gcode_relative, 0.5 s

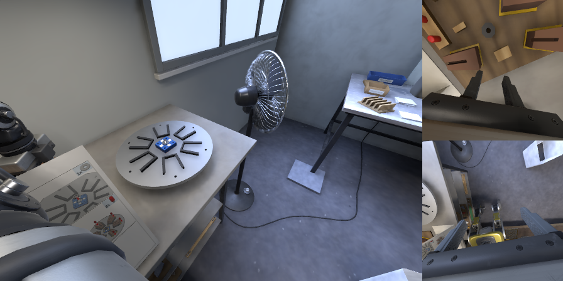R 375 -149 1286, 0 0 -100, 0 -100 0, 110. L 141 574 973, 1 0 -100, 75 66 0, 41. Base. Head 28 41. Camera 115 40 1351, 67 36 -65, 47 -88 0

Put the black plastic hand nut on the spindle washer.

T2 G91 G1 X-67.8 Y39.2 Z-38.0 A-0.1 B-0.2 C11.5 S41.1
